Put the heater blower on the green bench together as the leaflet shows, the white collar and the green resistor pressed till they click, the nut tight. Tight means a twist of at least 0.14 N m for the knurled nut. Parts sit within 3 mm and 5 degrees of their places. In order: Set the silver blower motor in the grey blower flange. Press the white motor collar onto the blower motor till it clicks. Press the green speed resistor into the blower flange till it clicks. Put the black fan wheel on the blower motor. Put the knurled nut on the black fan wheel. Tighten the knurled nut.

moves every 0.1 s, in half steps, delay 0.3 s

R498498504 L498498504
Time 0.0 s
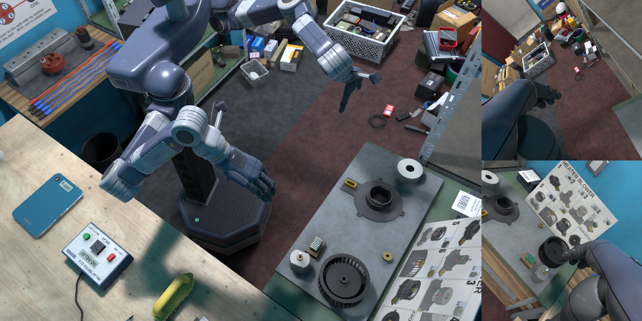C555 R488703374500600500594500465096t515488623i521606624m504606625r487607622l472604602e403701380 L565719456502600493446495416096t515512623i521394624m504394625r487393622l472396602e527673511

hold
Ri501500500r500489501l500498501
Ri502500500m501500500r500458494l502476507
Ri502500500m502500500r502437467l506446496
Rm502500500r503450448l507439468
Rl505462455
Rl501489465
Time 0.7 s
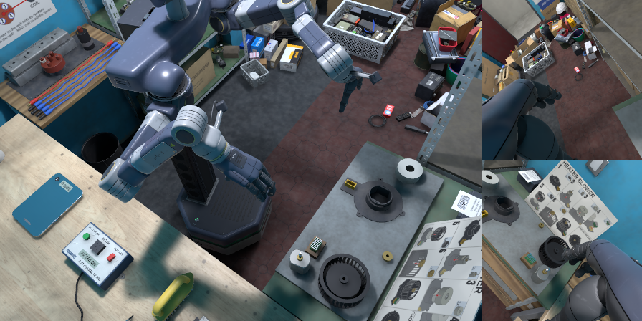C555 R488703374500600500594500465096t515488623i523605624m505606625r487576620l473588608e403701380 L565719456502600493446495416096t515512623i521394624m504394625r487393622l472396602e527673511

Rl500500486
Rt500501500i500498501m500499500r500501495l500502494
R498500502500502498500t500505501i500494501m500495500 L498500508498502500500
R496504500502506496500 L497502514494506498500
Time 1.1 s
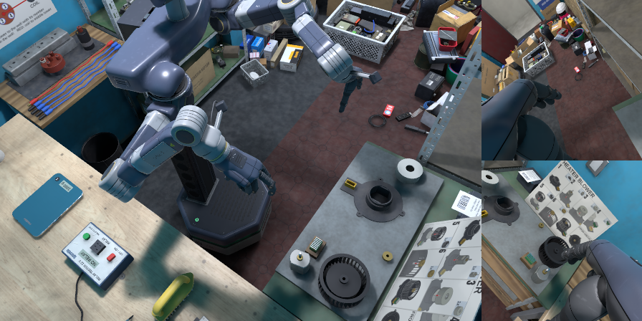C555 R488703374500600500594500465096t515488623i523606624m506606625r490539571l478538564e403701380 L565719456502600493446495416096t515512623i521394624m504394625r487393622l472396602e527673511

R494508498504512492500t500505501m500495500 L497502528490512496500
R492514494504518490500t500506501i500499500m500499500r500500499 L494502540486520495500
R488518490507524486500t500501500m500498500 L492504550482526495500e536498599
R486524489509530482500 L492504556480528493500e536514611
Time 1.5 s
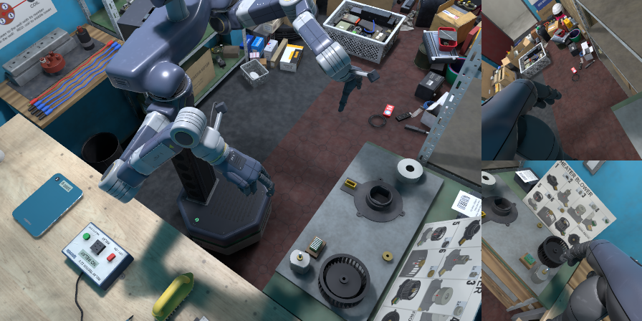C555 R487704373502600501592499462093t515492624i523599625m506602625r490540566l479539560e402702381 L565719457502600490443493418096t515512623i521394624m504394625r487393622l472396602e528673514

R486526487511532480500i501500500 L492504558478530493500e530526613
R487526485511532482500 L490506556478530493500e518524615
R487526485509532482500e499564516 L490506556478530493500e508524614
R486526487509532482500e519586515 L490506556478532493500e500534614
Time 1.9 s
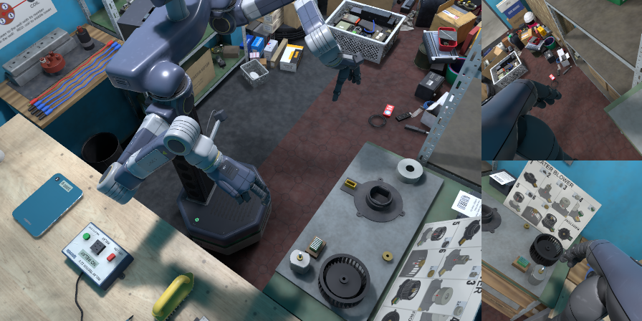C555 R486709371514599506583491444089t515495624i523599625m506600625r490540566l479539560e397710383 L564720467504597476428486432096t515512623i521394624m504394625r487393622l472396602e536672536

R488528488511530482500e519580519 L490508556478532493500e496558612
R488528488509530482500e519574525 L490508556478530493500e486566610
R486526487509532482500e517570529 L490506556478530493500
R486526489511532482500e515562531 L488506556478530493500
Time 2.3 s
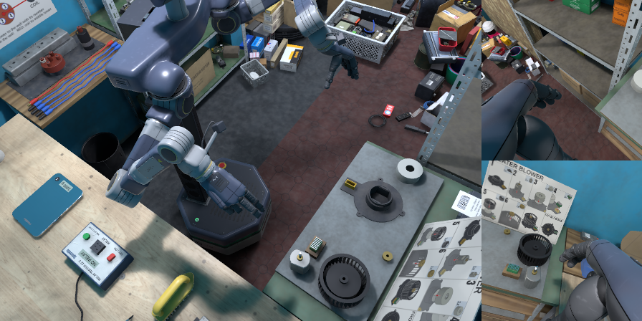C555 R484715367530595508565486425090t515494624i524599625m506599625r490540566l479539560e396724388 L562721479501591460413481455096t515512623i521394624m504394625r487393622l472396602e538678561

R484526487511532482500e523564533 L488508556478530493500
R486528487509532482500e523562535 L488508556478530493500
R488528488509532482500e525558537 L488508554478530493500
R486526487511532482500e530558541 L488508554478530493500
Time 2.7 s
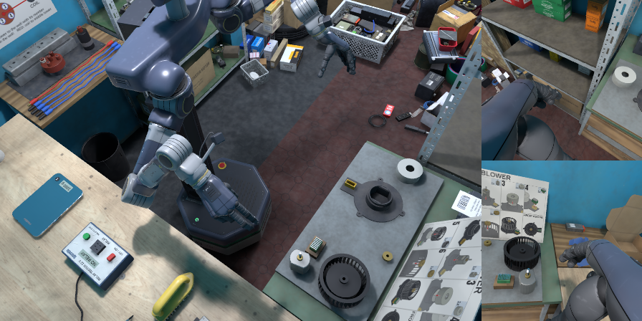C555 R482721364545589506543485411090t515494624i524599625m506599625r490540566l479539560e400740394 L560723490495584445404480479096t515512623i521394624m504394625r487393622l472396602e532692586

R486528487511532482500e530552543 L486508553478530493500
R486528487509532482500e534552545 L486508551478530491500
R486528487509532482500e536548547 L486508551478532491500
R488528490511532482500 L486508551478532493500
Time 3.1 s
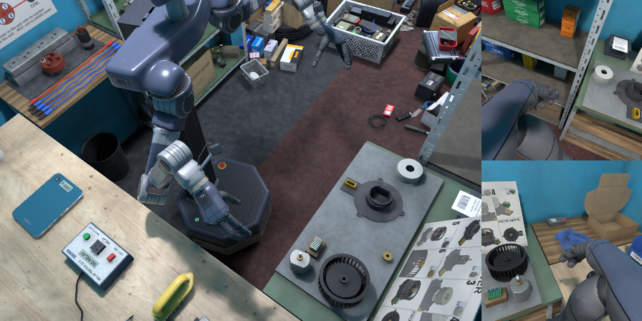C555 R479727361558582501518488402090t515494624i524599625m506599625r490540566l479539560e406753403 L557724501485574435401484504096t515512623i521394624m504394625r487393622l472396602e517709604

R488526490509528484500 L486508547480530493500
R488522490507524486500 L486508541482526493500
R490518492506520488500 L489506534486520493500
R494512496504514492500 L491502524490514496500
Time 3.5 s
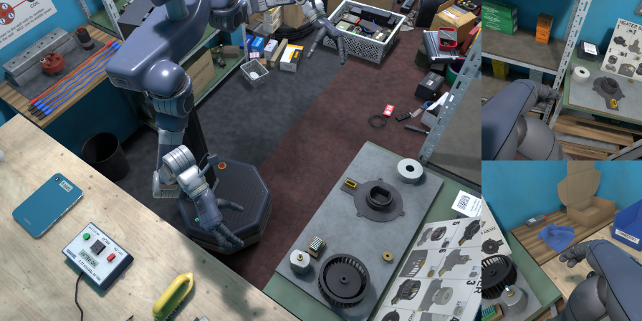C555 R477733357567574491493494400090t515494624i524599625m506599625r490540566l479539560e412763413 L554726512473563428405493529096t515512623i521394624m504394625r487393622l472396602e500728611

R496506498502508496500 L494500512494510498500
L496500504
hold
hold
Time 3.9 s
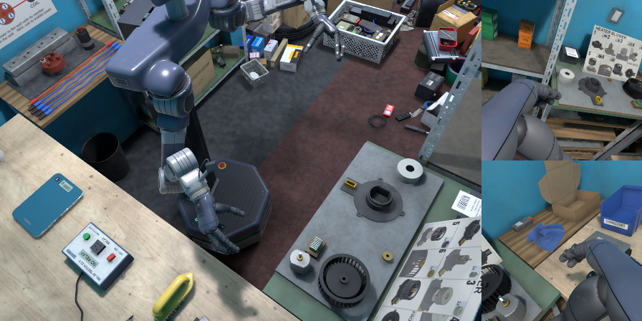C555 R476736356571569485480499402090t515494624i524599625m506599625r490540566l479539560e415768420 L552726518465557426409500542096t515512623i521394624m504394625r487393622l472396602e493738609

hold
hold
R496498500 L496500502
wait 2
R496500502
B502502499
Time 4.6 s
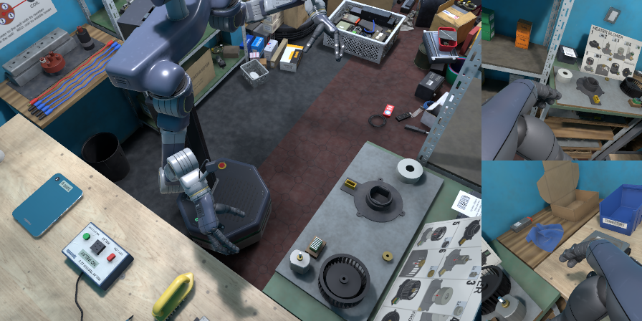C555 R476736356571569484479499402090t515494624i524599625m506599625r490540566l479539560e416768420 L552727518464557426410500543096t515512623i521394624m504394625r487393622l472396602e493739608

B509508496
B518515491
R508498504500500500500 B526522487
B533529483
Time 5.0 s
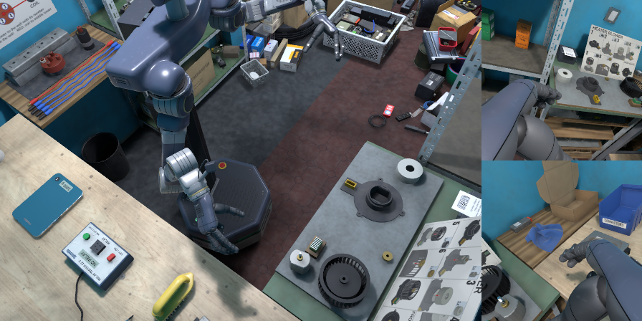C555 R476736356571568484479500402090t515494624i524599625m506599625r490540566l479539560e416768420 L552726518464557426410500544096t515512623i521394624m504394625r487393622l472396602e493739608

B539534480
B544538478
B548541477
B550542475
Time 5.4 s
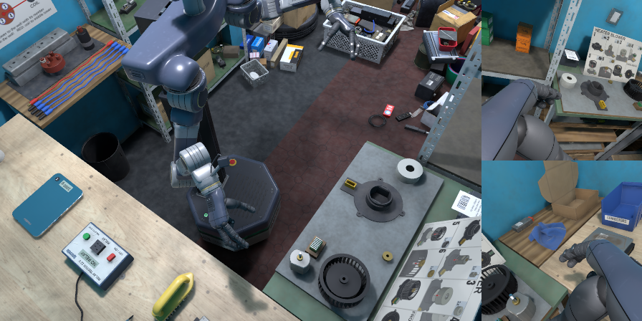C555 R485736359571568481475500403090t515494624i524599625m506599625r490540566l479539560e426768426 L568726518461557428412500547096t515512623i521394624m504394625r487393622l472396602e510739611

B550542475
B548541476
B545538478
B540534480
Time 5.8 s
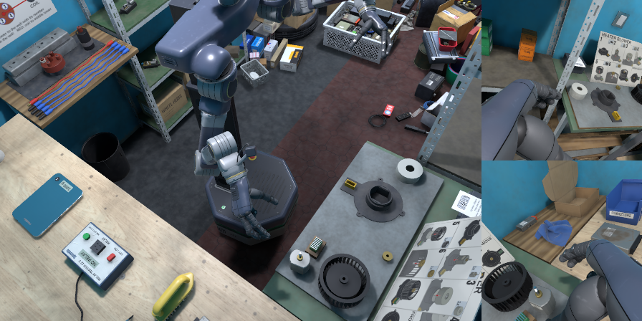C555 R500736365569568476468500405090t515494624i524599625m506599625r490540566l479539560e446768435 L595727518456557431416500554096t515512623i521394624m504394625r487393622l472396602e543739614

B534530483
B527524486
B519517490
B510509494
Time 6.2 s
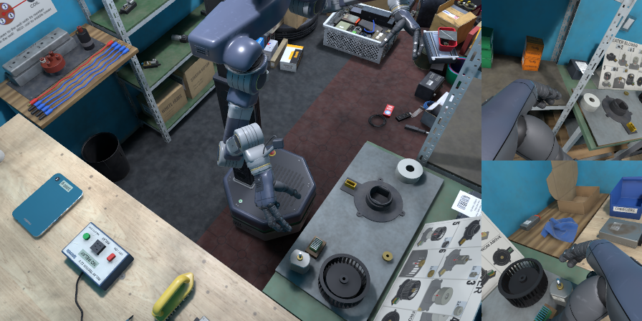C555 R515736369567569472461499408090t515494624i524599625m506599625r490540566l479539560e465768443 L620727515451557434419500559096t515512623i521394624m504394625r487393622l472396602e574739614

hold
hold
hold
hold
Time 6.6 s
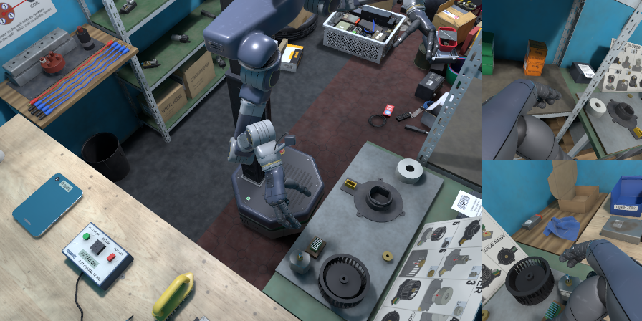C555 R521736371566569470459499409090t515494624i524599625m506599625r490540566l479539560e474768446 L629727514449557435421500561096t515512623i521394624m504394625r487393622l472396602e589739614

hold
hold
hold
hold
